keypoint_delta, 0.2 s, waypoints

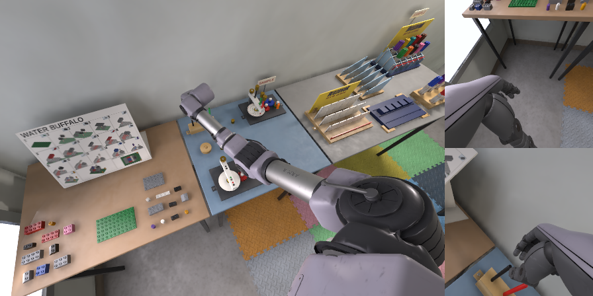R -160 684 610, -6 99 8, -60 -10 80, 23, tips 15 28 125, 22 66 126, 5 66 125, -11 40 66, -27 38 60. L -108 804 -346, 54 84 3, 78 -49 -38, 96, tips 15 12 123, 26 -105 124, 5 -106 125, -16 -106 122, -40 -102 103. Base. Head -53 60. Camera 856, 0 87 50, 100 0 0

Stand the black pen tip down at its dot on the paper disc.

R499500502499501500498501500t500500499i500500500m500499500r500500500l500500500 L500500500500500499500500499 B500500500
